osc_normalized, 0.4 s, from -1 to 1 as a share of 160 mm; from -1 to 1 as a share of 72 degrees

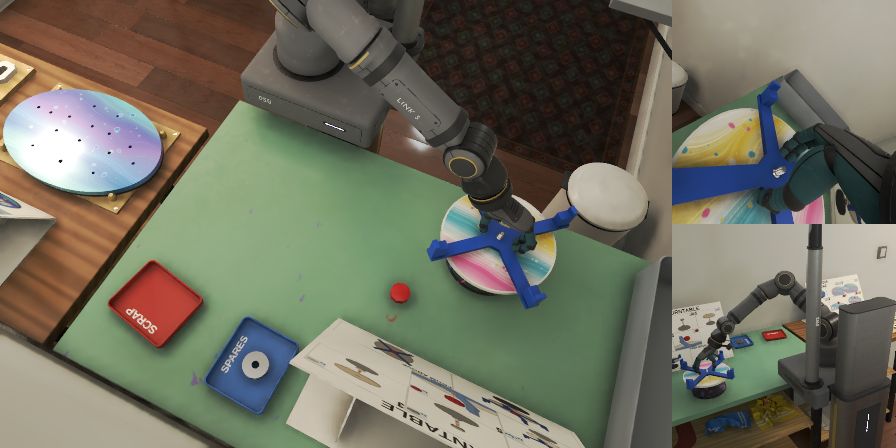R 277 478 97, 0 1 -100, 6 100 1, 46, tips 12 9 104, 18 66 105, 3 68 105. Base. Camera 759 361 851, -44 -18 -88, -42 91 3

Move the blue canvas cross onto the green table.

[-0.001, 0.000, 0.074, 0.000, 0.000, 0.000, 0.32, 0.010, 0.095, -0.035, 0.002, -0.074, -0.023, 0.000, -0.048, -0.008, 0.000, 0.000, 0.000]
